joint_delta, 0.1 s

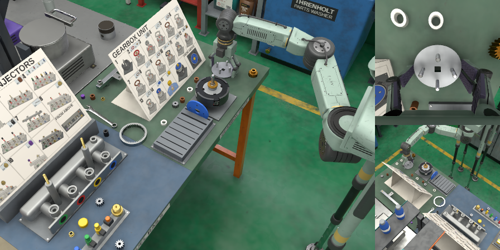R joints 63 100 -90 71 100 -93 -81, 780 -277 12, 0 0 -100, -100 1 0, 99. Torso joints 609. Base. Camera 232 869 1143, 35 -54 -77, -85 -53 -1

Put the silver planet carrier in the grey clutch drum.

R497513515490507481497491
